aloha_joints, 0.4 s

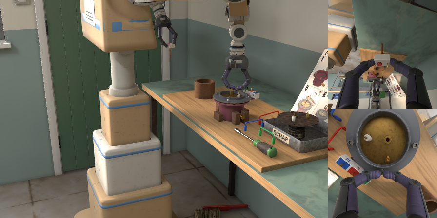R joints 95 30 -125 94 -58 2 19, 395 -269 115, 0 0 -100, -71 70 0, 4, tips 0 -12 130, 0 9 131. L joints 84 71 -91 124 -59 6 -22, 331 269 218, 13 -46 -88, 97 26 0, 31, tips 0 24 146, 0 -23 146. Torso joints 625. Base. Camera -440 -1599 591, 34 88 -34, 93 -37 -1
[1.471, 1.242, -1.584, 2.160, -1.031, 0.103, -0.392, 0.24, 0.000, 0.024, 0.146, 0.000, -0.023, 0.146, 1.664, 0.516, -2.175, 1.645, -1.009, 0.034, 0.327, 0.03, 0.000, -0.012, 0.130, 0.000, 0.009, 0.131, 0.625, 0.000, 0.000, 0.000]

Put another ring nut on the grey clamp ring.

[1.471, 1.241, -1.584, 2.159, -1.032, 0.103, -0.392, 0.12, 0.000, 0.012, 0.142, 0.000, -0.007, 0.141, 1.658, 0.514, -2.176, 1.637, -1.004, 0.033, 0.323, 0.09, 0.000, -0.017, 0.130, 0.000, 0.013, 0.131, 0.625, 0.000, 0.000, 0.000]
